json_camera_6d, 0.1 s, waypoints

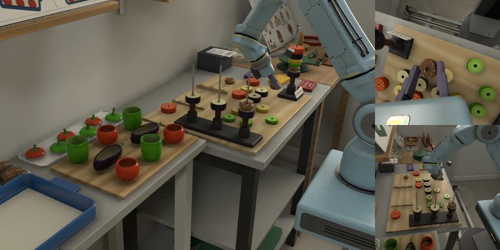R 292 -132 1468, 57 72 40, -1 49 -87, 36. Camera 636, 2 -90 -45
{"arm": {"position": [0.292, -0.132, 1.468], "rotation": [0.824, -0.491, -0.282, -0.007, 0.489, -0.872], "gripper": 0.036}}

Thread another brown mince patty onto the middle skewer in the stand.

{"arm": {"position": [0.252, -0.147, 1.433], "rotation": [0.766, -0.279, -0.579, -0.434, 0.440, -0.786], "gripper": 0.031}}
